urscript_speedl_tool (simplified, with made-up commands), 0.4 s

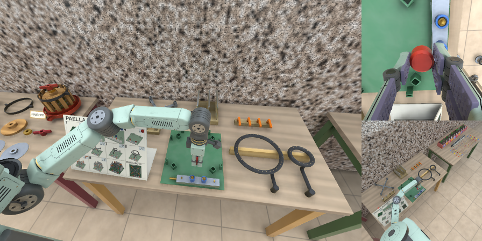R 54 635 373, 1 100 0, -18 0 -98, 30. Base. Camera 785, -2 72 70, 100 3 0

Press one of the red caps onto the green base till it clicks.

speedl(in_tool([0.000, 0.000, 0.000, 0.00, 0.00, 0.00]), a=5)
rq_move(255)
set_base([-0.058, -0.116, 0.000])
